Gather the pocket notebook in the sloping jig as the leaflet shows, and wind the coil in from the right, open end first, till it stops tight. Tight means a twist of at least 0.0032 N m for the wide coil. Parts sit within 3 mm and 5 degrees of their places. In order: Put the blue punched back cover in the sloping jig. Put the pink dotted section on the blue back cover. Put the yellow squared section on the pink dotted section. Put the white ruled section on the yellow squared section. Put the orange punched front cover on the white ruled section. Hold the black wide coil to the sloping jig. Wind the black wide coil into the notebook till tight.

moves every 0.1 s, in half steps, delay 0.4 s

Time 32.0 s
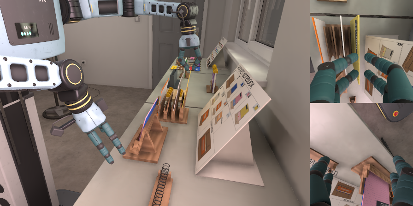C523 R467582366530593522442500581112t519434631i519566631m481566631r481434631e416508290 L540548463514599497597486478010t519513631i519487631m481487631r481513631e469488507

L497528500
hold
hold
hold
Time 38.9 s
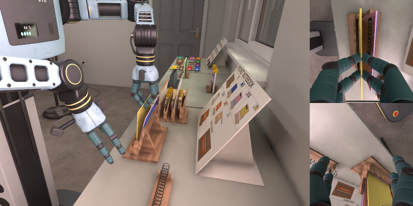C523 R467582366530593522442500581112t519434631i519566631m481566631r481434631e416508290 L493569408499600499597501477000t519505630i519494629m481495630r481506630e481491480

hold
Li500535473m500536471r500463467
hold
L499498502t500486493i500520489m500521488r500478486
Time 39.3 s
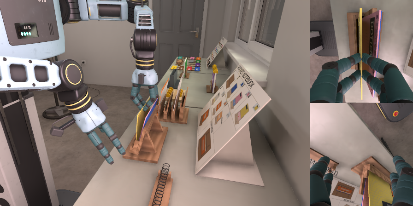C523 R467582366530593522442500581112t519434631i519566631m481566631r481434631e416508290 L493571408499600499597501477000t519505630i519494629m481495630r481506630e481493481

L499496502t500501500i500501500m500501500r500500501
L502492501t500502500i500498500m500498500r500502500e500490500
L503486500t500504500i500496500m500496500r500504500
L506480499t500503499i500496499m500496499r500503499
L510474498
L516462500t500502500i500499500m500498500r500502500
L516446505t500503501i500499501m500498501r500502501
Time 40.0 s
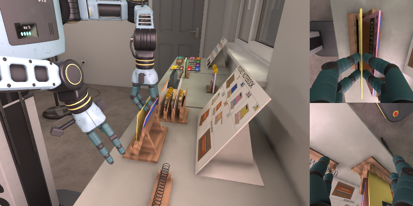C523 R467582366530593522442500581112t519434631i519566631m481566631r481434631e416508290 L493571408499600499597501477000t519508631i519492630m481493631r481508631e481493481

L521438522500500497500i500498501m500498501r500502500
L532436549499500492500i500498501m500498501r500502500
L545442575497498487500t500501500m500498500r500502500
L555450597497498485500t500501500
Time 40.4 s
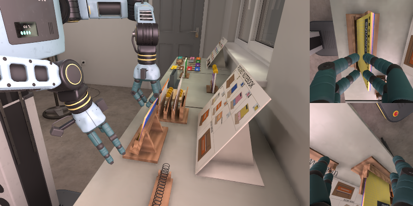C523 R467582366530593522442500581112t519434631i519566631m481566631r481434631e416508290 L495566408499600499597501477005t519510630i519489630m481489630r481511630e481490481

L562460607498496483500m500499500
L565468613498496483500
L565476613499498486500
L567484614500498490500e459500562
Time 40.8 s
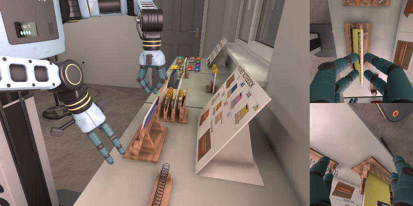C523 R467582366530593522442500581112t519434631i519566631m481566631r481434631e416508290 L502555418505600498597495477009t519513631i519487631m481487631r481513631e478485491

L567492614e463500552
L569498615
L567502611
L565506607
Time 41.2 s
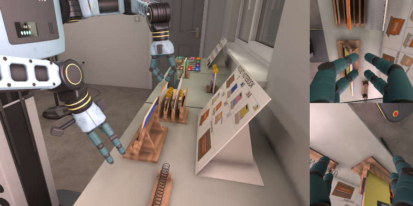C523 R467582366530593522442500581112t519434631i519566631m481566631r481434631e416508290 L512551433512599496597487479010t519513631i519487631m481487631r481513631e472485502

L555508594
L545506578
L531504554
hold
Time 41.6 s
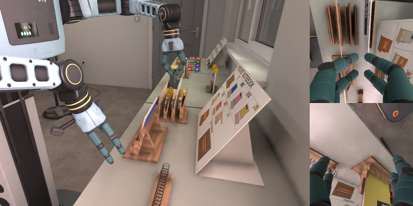C523 R467582366530593522442500581112t519434631i519566631m481566631r481434631e416508290 L523551452513599496597486479010t519513631i519487631m481487631r481513631e466486510

L506500512
hold
hold
hold
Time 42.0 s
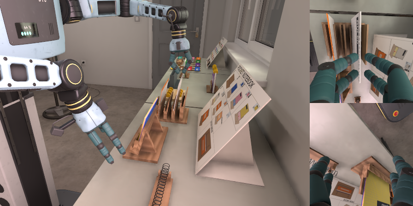C523 R467582366530593522442500581112t519434631i519566631m481566631r481434631e416508290 L531552464513599497597486479010t519513631i519487631m481487631r481513631e464487513

hold
hold
L497498497
L497498495
hold
L497498497
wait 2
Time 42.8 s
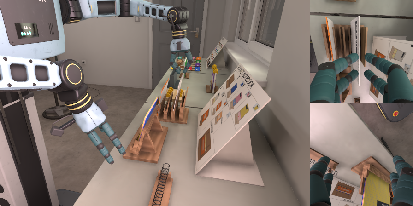C523 R467582366530593522442500581112t519434631i519566631m481566631r481434631e416508290 L531552465514599497597486479010t519513631i519487631m481487631r481513631e463488513

L497518500
L497536503
L497548503
L499546502
L497536500
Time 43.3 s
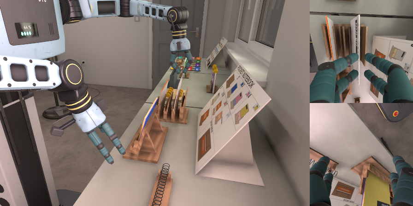C523 R467582366530593522442500581112t519434631i519566631m481566631r481434631e416508290 L531552465514599497597486479010t519513631i519487631m481487631r481513631e464488513

L497526500
L497514500
hold
L498502499
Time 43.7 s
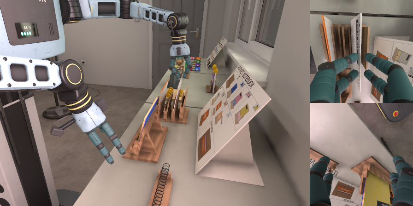C523 R467582366530593522442500581112t519434631i519566631m481566631r481434631e416508290 L531559465513599497597486479010t519513631i519487631m481487631r481513631e464489513

hold
hold
hold
Lt500496500i500504500m500505500r500496500
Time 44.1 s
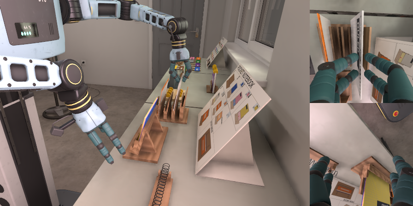C523 R467582366530593522442500581112t519434631i519566631m481566631r481434631e416508290 L531562465514599497597486479010t519513631i519487631m481487631r481513631e464491513

hold
Lt500496500r500496500
Lt500496500i500504500m500505500r500496500
Lt500496500i500504500m500505500r500496500
Lt500499500i500504500m500501500r500496500
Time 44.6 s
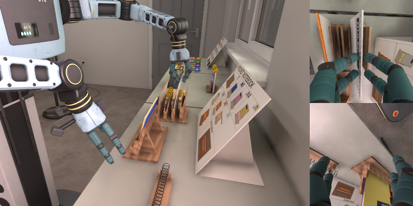C523 R467582366530593522442500581112t519434631i519566631m481566631r481434631e416508290 L531563465514599497597486479007t519512631i519488631m481488631r481512631e464491512

Lt500495498i500508497m500509496r500492497
Lt500484491i500523486m500525485r500476486
Lt500475483i500535472m500537471r500464472
Lt500473481i500537469m500538468r500462468
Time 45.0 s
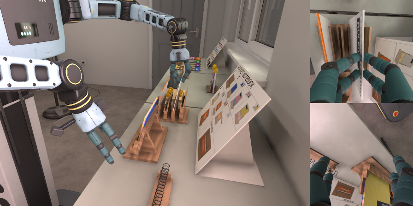C523 R467582366530593522442500581112t519434631i519566631m481566631r481434631e416508290 L531563465514599497597486479001t519508631i519491631m481492632r481509631e464491512

L500484500502500504500t500474482i500535471m500537469r500463469
L504462498503500513500i500535472m500536470
L505432494503500518500t500475483
L503406484503500518500e524464468
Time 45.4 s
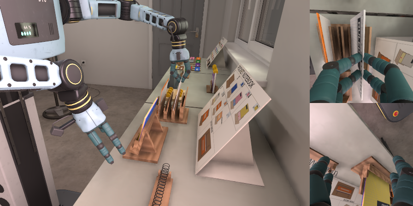C523 R467582366530593522442500581112t519434631i519566631m481566631r481434631e416508290 L531563465513599497597486479000t519507630i519495630m481494630r481507631e465491512

L494390472503500515500
L484380456502500510500
L465394435502500507500
L446422412
